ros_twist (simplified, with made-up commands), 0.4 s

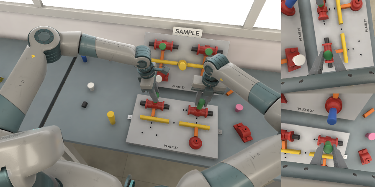R 581 -374 104, 1 1 -100, -1 -100 -1, 30. L 581 -166 107, 0 -24 -97, -100 1 0, 30. Base. Camera 14 -218 964, 55 12 -83, 18 -98 -2

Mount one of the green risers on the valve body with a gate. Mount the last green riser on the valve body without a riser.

right_twist: {linear: {x: 0.001, y: 0.007, z: 0.001}, angular: {x: 0.00, y: 0.00, z: 0.00}}
right_gripper: {position: 0.020}
left_twist: {linear: {x: 0.001, y: 0.006, z: -0.001}, angular: {x: 0.00, y: 0.00, z: 0.00}}
left_gripper: {position: 0.020}
cmd_vel: {linear: {x: 0.000, y: 0.000}, angular: {z: 0.000}}
